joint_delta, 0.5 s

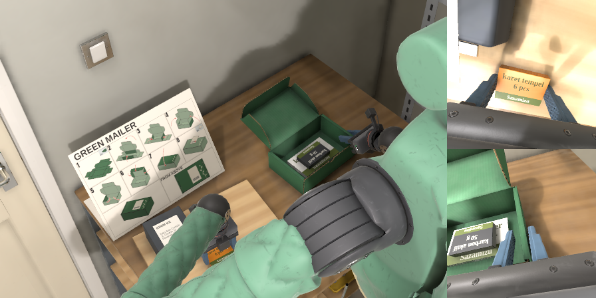R joints -13 21 -8 111 11 -38 8, 649 -280 63, 82 14 -56, 17 -99 0, 24. L joints 20 54 -60 116 43 -79 58, 500 274 38, 0 0 -100, 3 -100 0, 78. Torso joints 917. Base. Camera -336 614 1515, 60 -28 -75, -49 -87 -7

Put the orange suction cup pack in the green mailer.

R500500500500501500500500 L525505508562486454546494 B500500500
